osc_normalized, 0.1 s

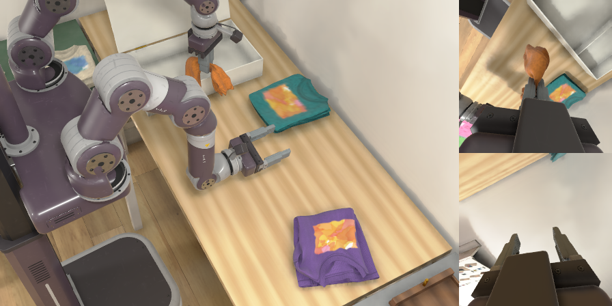R 522 -215 177, 100 -4 -1, 4 98 21, 70. L 470 65 247, -1 1 -100, 88 47 0, 7. Base. Camera -82 -970 1313, 33 54 -78, 85 -52 0

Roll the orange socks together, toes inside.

[-0.025, 0.043, 0.000, 0.000, 0.001, 0.018, -0.55, 0.001, 0.000, -0.011, 0.017, 0.012, -0.007, 0.87, 0.000, 0.000, 0.000]
